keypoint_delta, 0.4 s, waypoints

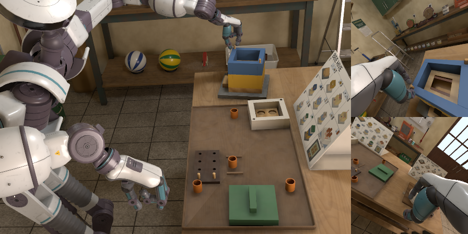R -148 773 732, -1 100 0, 100 1 -9, 21, tips 21 29 153, 23 86 155, 9 55 93. L 189 852 1789, 9 100 1, -82 8 -57, 8, tips 22 -38 153, 24 -78 155, 9 -54 86. Base. Camera 1054, -6 57 82, 99 10 0

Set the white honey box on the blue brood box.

R500500500504500499495500500t500500500i500500500m500500500 L505456481504500502497501495t500499500i500500500m500500506 B500500500
